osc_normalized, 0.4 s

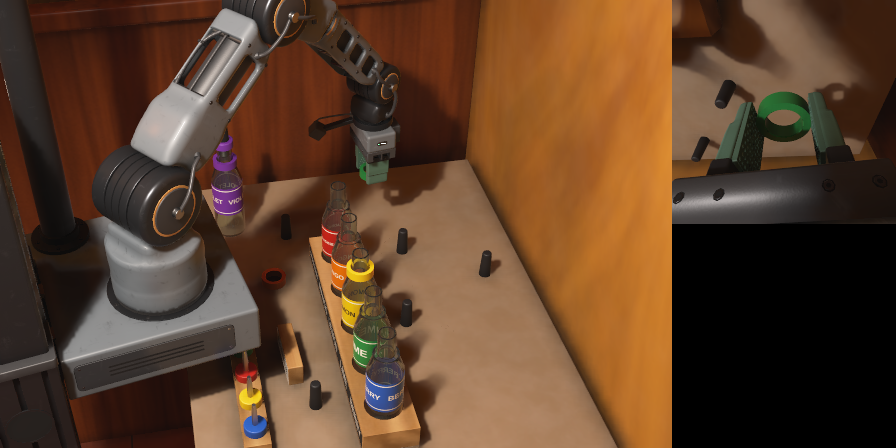R 503 232 132, 1 1 -100, 5 100 1, 42. Base. Camera -97 -1098 1178, 29 72 -63, 93 -37 0

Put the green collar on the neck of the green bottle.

[-0.149, -0.469, 0.275, -0.008, 0.004, -0.044, 0.22, 0.000, 0.000, 0.000]
